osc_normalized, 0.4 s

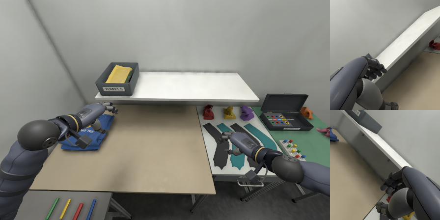R 442 -266 350, 38 17 -91, 83 38 42, 26, tips 15 26 125, 21 67 125, 4 67 125, -13 68 121, -28 70 109. L 482 221 472, 40 -16 -90, -84 33 -43, 70, tips 15 -4 125, 21 -89 125, 4 -89 125, -13 -90 122, -28 -91 108. Base. Head 0 43. Camera 137 0 855, 73 0 -68, 0 -100 0

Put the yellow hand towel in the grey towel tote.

[0.000, 0.000, 0.000, 0.000, 0.000, 0.000, 0.45, 0.000, 0.000, 0.000, 0.000, 0.000, 0.000, 0.000, 0.000, 0.000, 0.000, 0.000, 0.000, 0.000, 0.000, 0.000, 0.000, 0.000, 0.000, 0.000, 0.000, 0.000, -0.46, 0.000, 0.000, 0.000, 0.000, 0.000, 0.000, 0.000, 0.000, 0.000, 0.000, 0.000, 0.000, 0.000, 0.000, 0.000, -0.002, 0.000, 0.000, 0.000, 0.000]
